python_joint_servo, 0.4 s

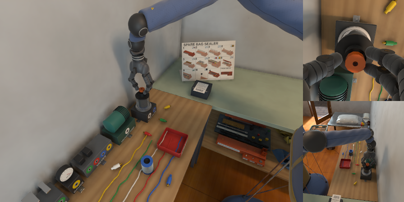R joints 114 12 -122 80 -69 28 -32, 888 -27 202, 0 0 -100, -99 -14 0, 37, tips 0 -31 177, 15 29 178, -15 29 178. Torso joints 679. Camera 399 528 725, 46 -61 -64, -82 -57 -5
arm.servo_j([1.994, 0.217, -2.121, 1.392, -1.199, 0.480, -0.557])
arm.gripper.move(0.037)
arm.move_thumb(0.000, -0.031, 0.177)
arm.move_index(0.015, 0.029, 0.178)
arm.move_middle(-0.015, 0.029, 0.178)
torso.move(0.679)

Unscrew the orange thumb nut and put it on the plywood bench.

arm.servo_j([1.925, 0.248, -1.996, 1.367, -1.314, 0.398, 0.197])
arm.move_middle(-0.015, 0.029, 0.179)
torso.move(0.680)
